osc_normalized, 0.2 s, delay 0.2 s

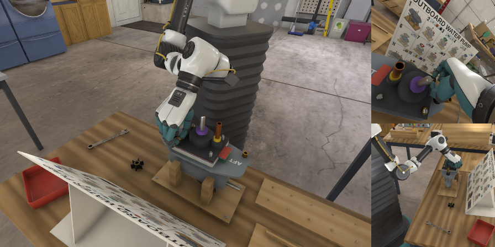R 429 -447 195, 1 0 -100, 47 -89 0, 3, tips 17 34 107, 18 60 109, 7 43 74, -10 40 66, -21 39 59. Base. Camera 797 -609 562, -71 35 -61, 44 90 1

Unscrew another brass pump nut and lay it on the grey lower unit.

[0.002, -0.011, -0.002, 0.001, 0.001, 0.416, 1.00, 0.000, 0.028, -0.013, 0.004, -0.022, -0.014, 0.000, 0.000, -0.010, 0.000, 0.000, -0.010, 0.003, 0.000, -0.010, 0.000, 0.000, 0.000]
